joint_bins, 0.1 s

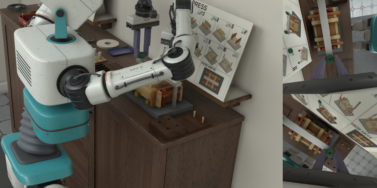R joints 113 30 -88 87 -70 105 -152, 465 -141 166, 0 0 -100, 53 -85 0, 32. L joints 144 15 -131 89 -36 78 144, 443 94 164, 0 0 -100, -100 -9 0, 34. Torso joints 356. Base. Camera -438 -1458 913, 44 77 -46, 88 -48 5

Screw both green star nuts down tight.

130 128 126 128 129 127 158 44 124 132 135 128 121 131 103 48 128 128 128 128
